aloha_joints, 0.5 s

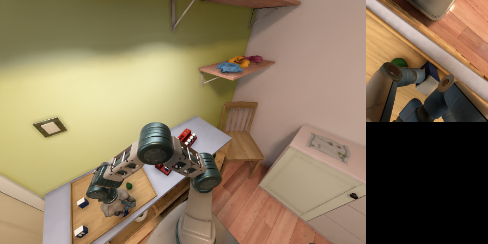R joints 53 -113 33 104 0 43 -21, 357 208 859, 0 0 -100, 15 99 0, 19, tips 0 -17 157, -23 0 98, 0 21 159, -21 0 125. Torso joints 591. Base. Camera 7 108 1576, 61 -50 -62, -64 -77 0
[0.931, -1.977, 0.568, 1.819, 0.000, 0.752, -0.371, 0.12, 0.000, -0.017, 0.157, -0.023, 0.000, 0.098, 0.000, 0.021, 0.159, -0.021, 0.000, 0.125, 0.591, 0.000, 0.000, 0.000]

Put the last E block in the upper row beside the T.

[0.958, -1.942, 0.344, 1.839, 0.015, 0.955, -0.380, 0.03, 0.000, -0.010, 0.153, -0.023, 0.000, 0.098, 0.000, 0.010, 0.154, -0.021, 0.000, 0.124, 0.591, 0.000, 0.000, 0.000]
